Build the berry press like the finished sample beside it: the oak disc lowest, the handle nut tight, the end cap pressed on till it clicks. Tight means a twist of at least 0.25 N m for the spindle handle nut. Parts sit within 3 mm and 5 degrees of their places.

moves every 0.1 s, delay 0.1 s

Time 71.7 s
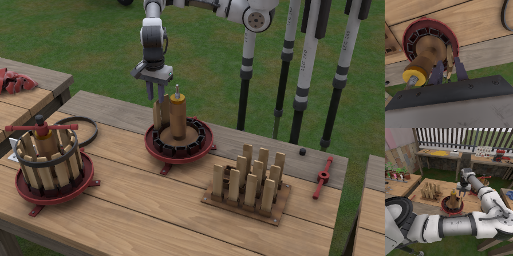C538 R472702548500600501409499541028e476643639

R497469448500512500500
R505475442500517500500
R516481444500522500500
R535494456500527500500
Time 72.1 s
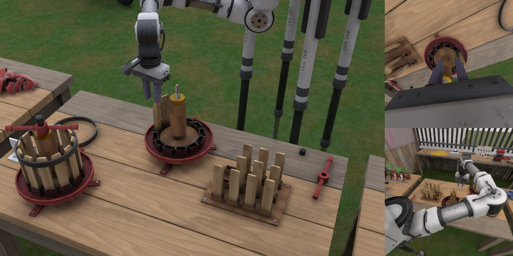C538 R472689527500600501419499559028e475636619

R551507470499531500500
R560516482499532501500
R562518486499531500500e504498479
R562519488500531500500e505499476
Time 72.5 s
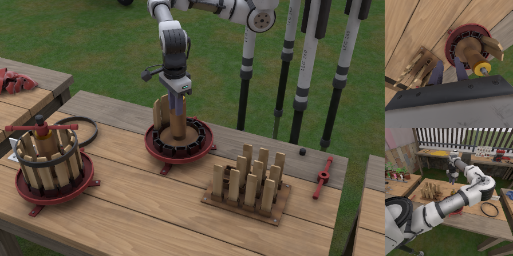C538 R493692516499600501451499587028e478632605

R562519487500531499500
R562520488500531500500
R562519488499532500500
R562519488499532500500
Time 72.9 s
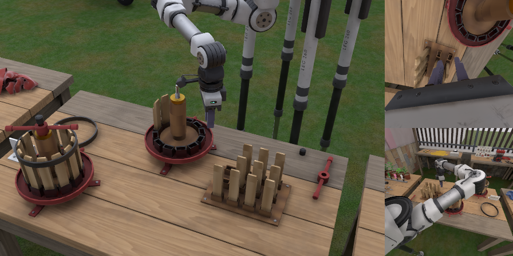C538 R519700510499600501492499600028e481631593

R560519487500530499500
R552521489500526499500
R540523492500521499500
R523526496499513500500
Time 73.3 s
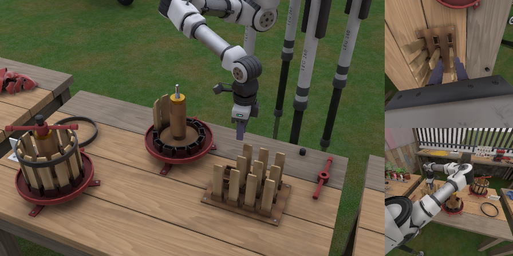C538 R542709506500600501532499595028e489630578

R510528498
R502525499
R500519500
R500510500
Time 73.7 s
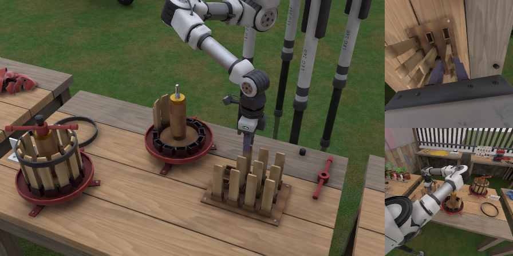C538 R546719505499600500539500592028e491635572

hold
R500500500
hold
hold
R500500500500500500472
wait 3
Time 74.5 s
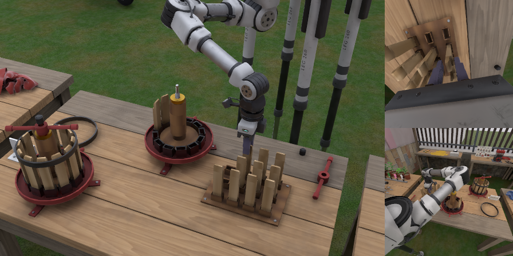C538 R546721505499600500539500592028e491636571

hold
hold
hold
hold
R500495500
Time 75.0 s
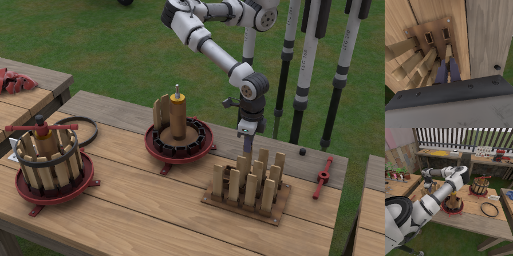C538 R546721505500600500539500592008e491636571

R500488500
R500479500
R500473500
R498466504
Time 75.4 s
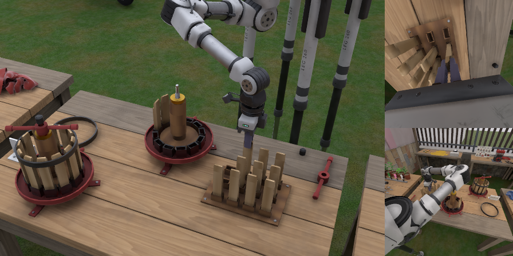C538 R546715505500600500539500592008e491634572

R495463511500498500500
R489467526500495500500e489485530
R482480545501492500500e476504544
R475490558501490500500e470513557
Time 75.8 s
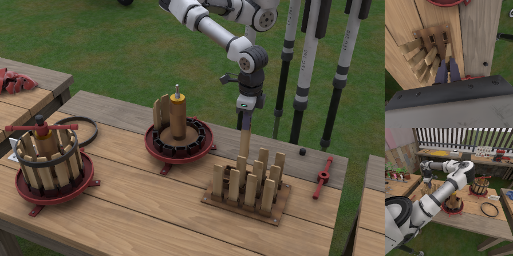C538 R543701512499600500534500594008e489626580

R472494562500488500500
R468493560501488500500
R463493556501488500500
R455494550501488500500e492510574
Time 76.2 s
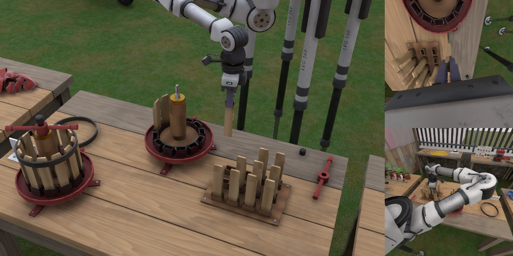C538 R531698537499600500519500598008e479629606

R448494544501487500500
R443493537501488500500
R439493530501488500500
R439496526500489500500
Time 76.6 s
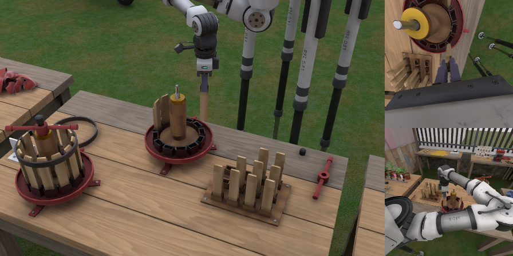C538 R509695554500600500501500600008e477633635

R443500522500490500500e509507537
R457506517500492501500e507504524
R476513509
R492514503
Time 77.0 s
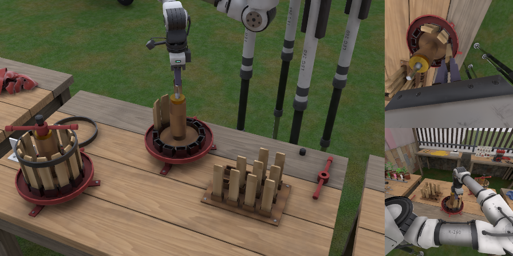C538 R489696562500600500488500599008e480637651

R498508500
hold
hold
hold
hold
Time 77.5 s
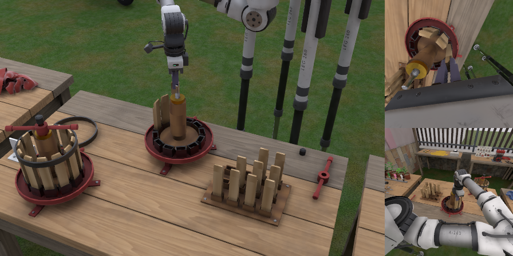C538 R488699562500600500488500599008e480639652

R501504500501499500500
R501507501
R501510500
R500512500
R500515500
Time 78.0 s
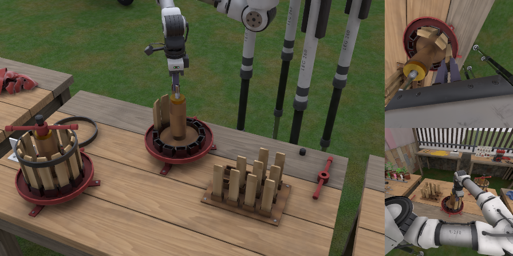C538 R488702562500600501487499599008e480640652

R500517500
R500517500
R500514500
R500508500
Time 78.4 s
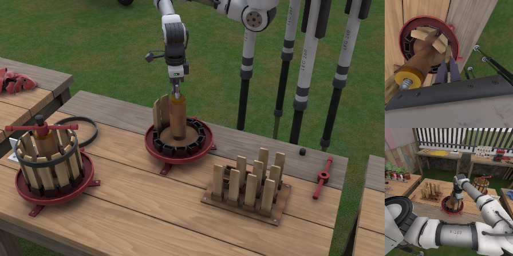C538 R488708562500600501487499599008e479643651

R500503500
hold
hold
R500500500500500500520
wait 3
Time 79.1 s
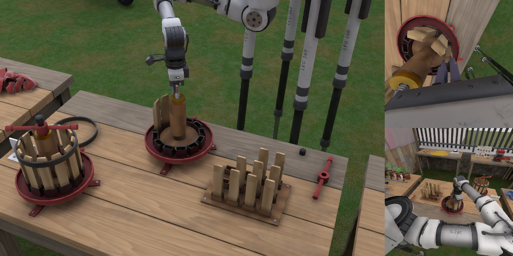C538 R488710562500600501487499599008e479644651

hold
hold
hold
hold
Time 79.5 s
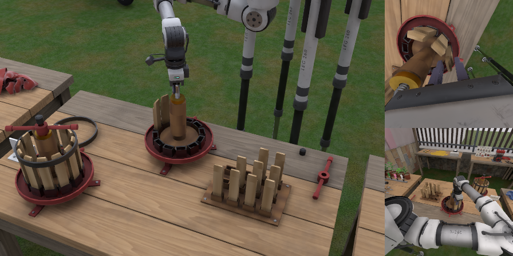C538 R488710562500600501487499599028e479644651

hold
hold
hold
hold
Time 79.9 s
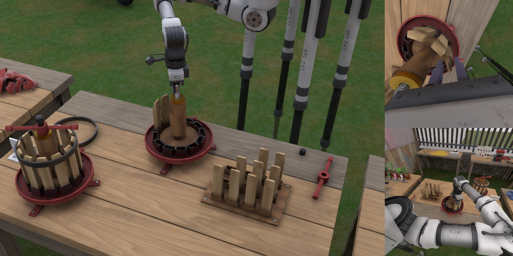C538 R488710562500600501487499599028e479644651

R500491500
R502482500
R515475499500501500500
R532474498500502500500
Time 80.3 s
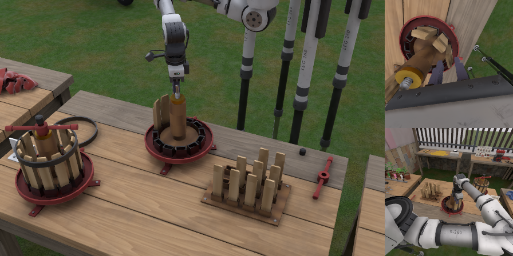C538 R489706562500600501487499599028e479642651

R550483496501504500500
R559494491501505500500
R556502475500508500500
R546505458500510499500e489494436
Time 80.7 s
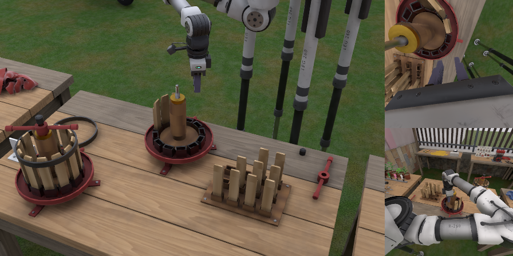C538 R509700560499600502493498600028e479635645

R528507443500511499500e492499427
R513507435499511499500e497502430
R505507432499511500500e502504433
R503507432499511500500
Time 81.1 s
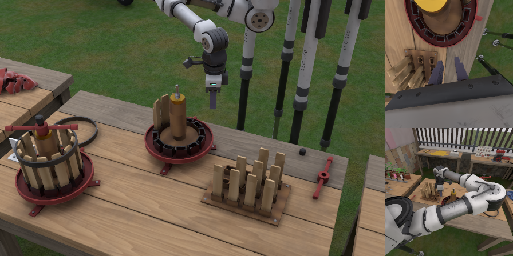C538 R520703536500600502509498600028e476633617

R502508431499511500500
R501508431499511500500
R501508431499511500500
R501508432499511500500
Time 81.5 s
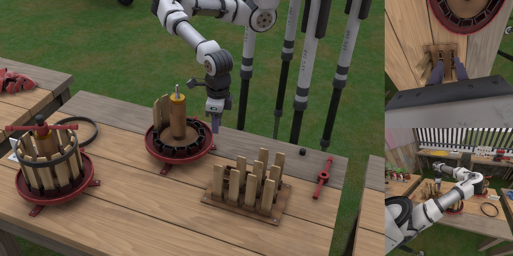C538 R521706508500600502524498597028e481636591

R501512436499510500500
R501516445499509501500
R500523464499506501500
R498528484
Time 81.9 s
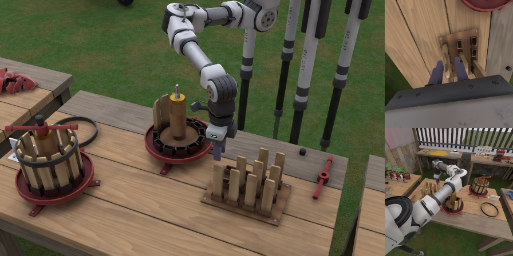C538 R523711484500600501538499593028e491641569

R497527496
R498521499
R499511500
R499504501
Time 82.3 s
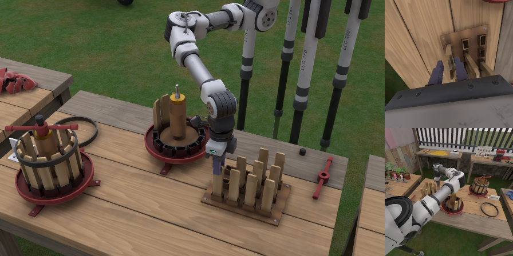C538 R522721482500600501538499592028e493647565

hold
hold
hold
R500500499500500500472
hold
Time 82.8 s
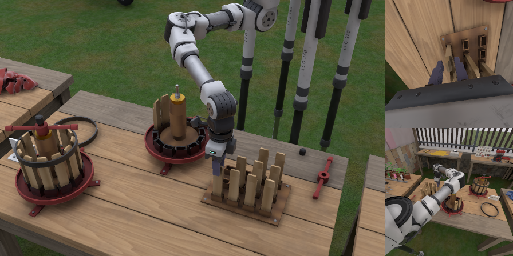C538 R522721482500600501538499592028e492647566

R500500500
hold
hold
hold
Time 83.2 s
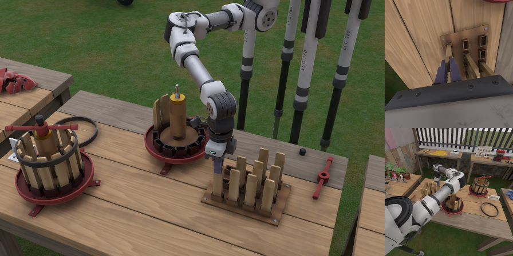C538 R522721482500600501538499592008e492647565

R500499500
R500493500
R500485500
R500476500
R500471501
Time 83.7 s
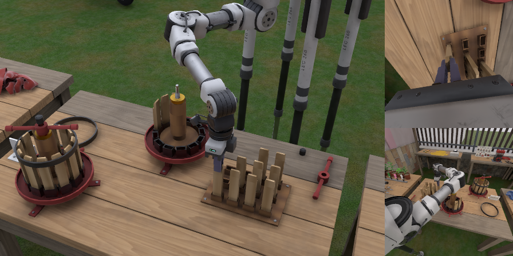C538 R522717482500600501538500592008e493644566

R499465502500498500500
R495463506500493500500
R485472518500481500500
R473486531501469500500
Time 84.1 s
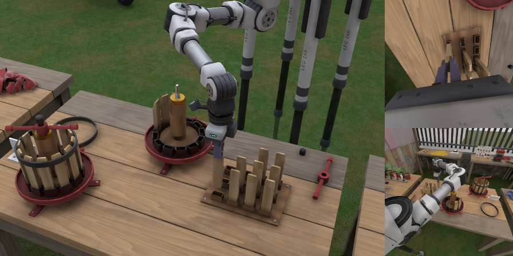C538 R521705483500600500535500594008e492639568

R465493539501461500500e474504542
R462494542500457499500e475504545
R462494544500455500500e477503550
R462493545500455500500
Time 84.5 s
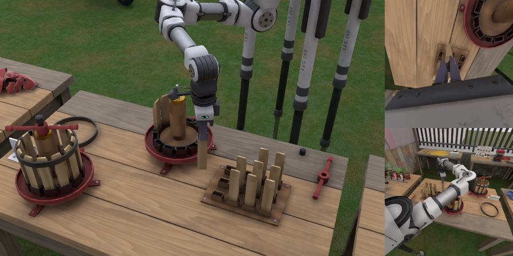C538 R508700497500600500484500599008e483638584

R462493544501455500500
R462494544501455500500
R462494544500454500500
R462493544500454500500
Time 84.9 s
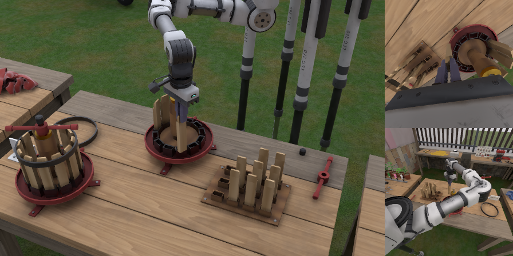C538 R493697515500600501428500570008e476640604

R463493543500456500500
R465495540501458500500
R470500534501465500500
R477505526500473500500
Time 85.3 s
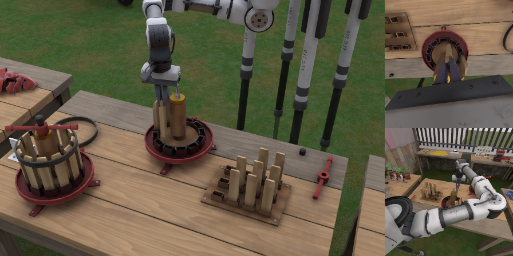C538 R477695533500600500401500515008e474642623

R487511515500483500500
R495514506
R499510501
hold
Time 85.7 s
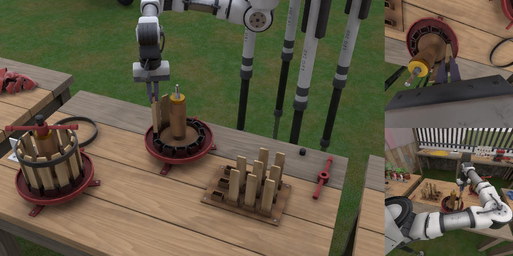C538 R471698540501600501401501488008e474646630

hold
R500500500
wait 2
R500504500500499501500
R500508500499499501500
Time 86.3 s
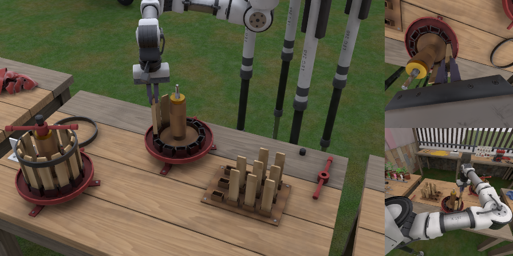C538 R471699540500600501401500488008e474646630

R500511500
R500512500
R500514500
R500517500
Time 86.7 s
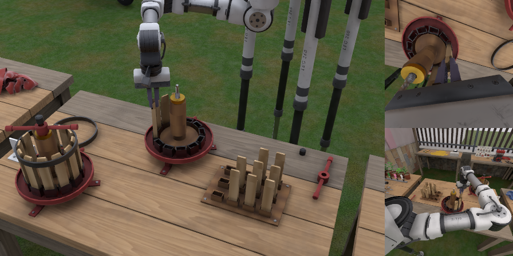C538 R471704540500600500401500487008e474648631

R499517500e499511500
R500514500e499512500
R500508500e500505501
Re500501501
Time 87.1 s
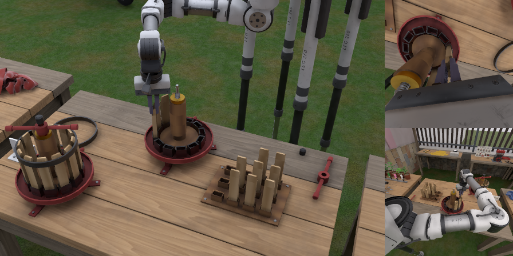C538 R471710540500600500401500487008e473652631

hold
hold
R500501501500500500520
hold
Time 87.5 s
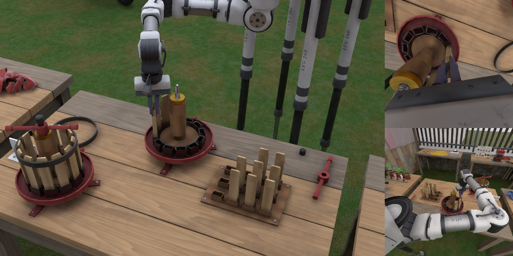C538 R471711540500600500401500487008e473652631

hold
R500500500
hold
hold
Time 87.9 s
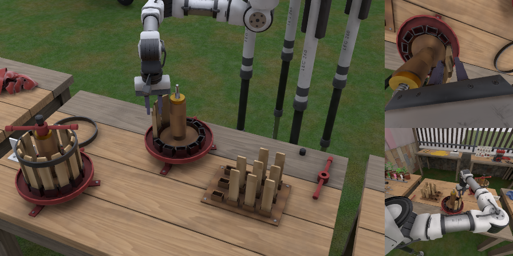C538 R471711540500600500401500487028e473652631

hold
hold
hold
hold
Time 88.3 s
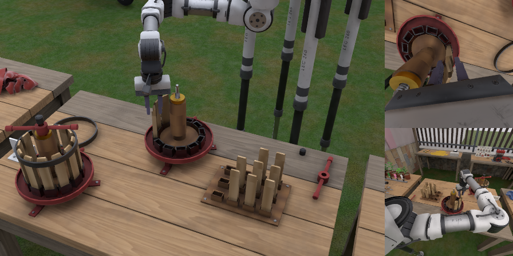C538 R471711540500600500401500487028e473652631

hold
R500493500
R501484499500501500500
R504475493500505500500
R510473483500512500500
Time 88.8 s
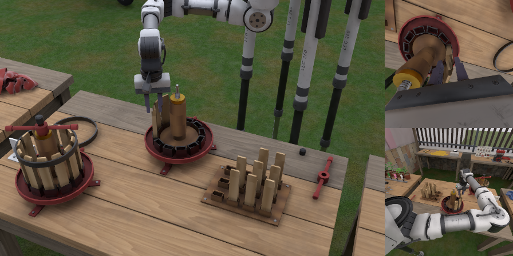C538 R471708540500600500401500488028e473651631

R520481468500524500500
R528493456500534500500
R533500448500540500500
R536501447500543500500
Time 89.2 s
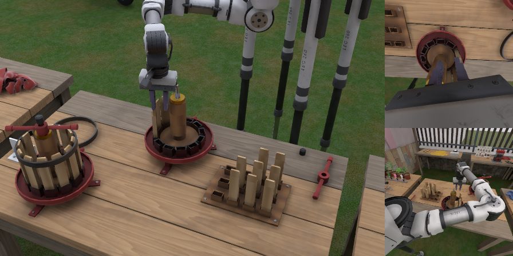C538 R478700529499600500402499518028e473645619

R541502449500544500500
R545504453500545500500
R549506460500545500500
R553507466499546500500e515500458
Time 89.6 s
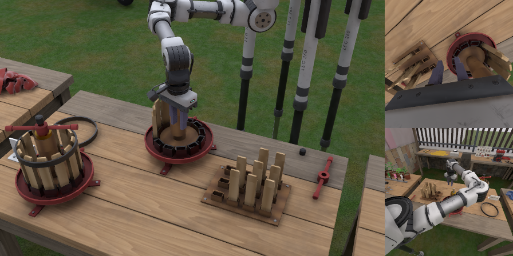C538 R495701508499600501431499572028e478642596

R558509474499545500500
R561510479499544500500
R560511483500542500500
R557512486500540499500
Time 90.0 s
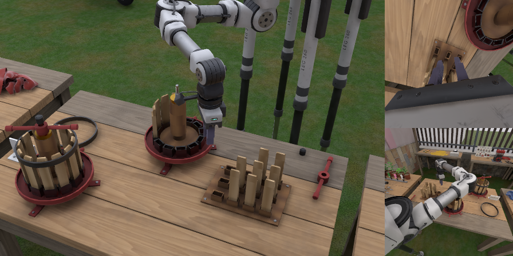C538 R518704496499600501487499599028e484642579

R548515489499533499500
R536518492499525500500
R521523495500515500500
R509526498
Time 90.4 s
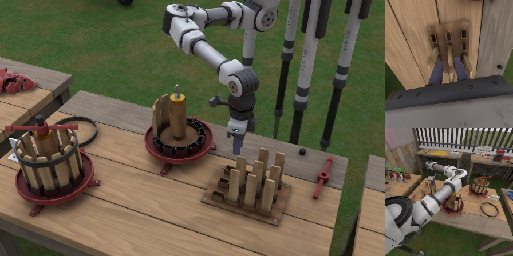C538 R538711492499600501533500594028e491642568

R501525499
R500519500
R500510500
hold
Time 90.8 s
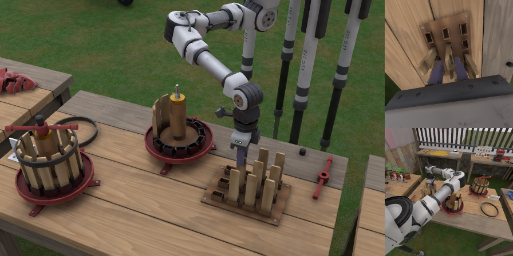C538 R540720491500600501538499592028e492647566

hold
R499500500
hold
hold
hold
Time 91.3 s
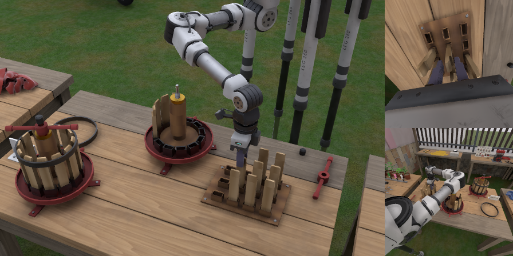C538 R540721491500600501538499592028e492647566

R500500500500501500472
hold
hold
hold
hold
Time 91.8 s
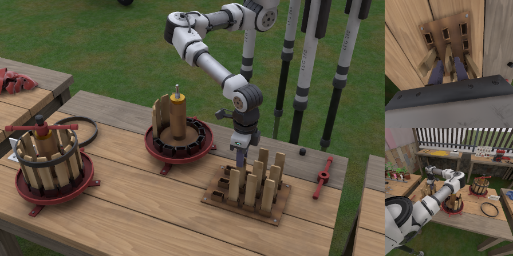C538 R540721491500600501539499592021e492647566

hold
hold
hold
R500496500
R500489500
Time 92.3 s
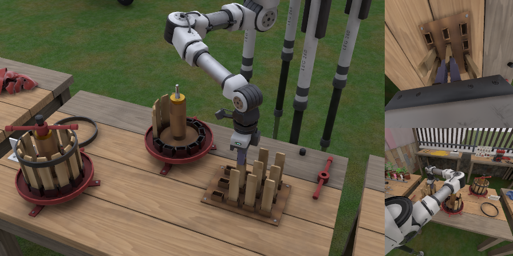C538 R540721491500600501539499592008e492647566

R501480500500499500500
R501473501
R499467503
R496462507
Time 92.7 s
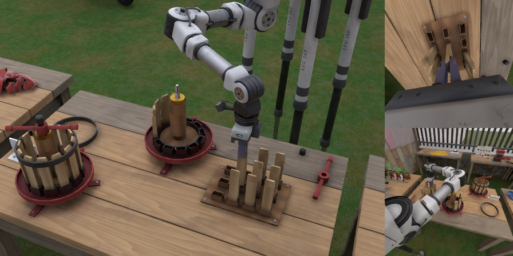C538 R540712491500600501538499592008e492643566

R488467519
R477479537e478489539
R469489552e471494554
R467493557
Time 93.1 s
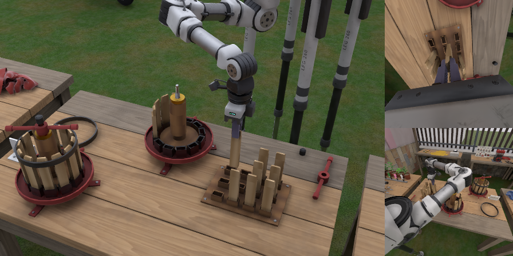C538 R533701502499600500538500592008e488636575

R467493556
R467493556
R466493556
R466493557e491500568
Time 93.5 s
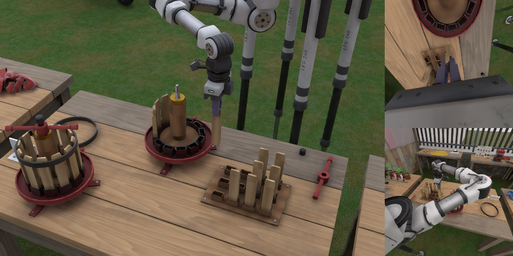C538 R520698525500600500538500592008e478634601

R467494557e496503569
R467493556e501504570
R468496554
R470500550
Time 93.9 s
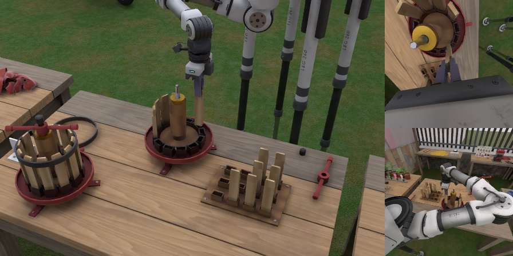C538 R506695548500600500538500592008e476634629

R478507538
R488513520
R496513507
R499507501
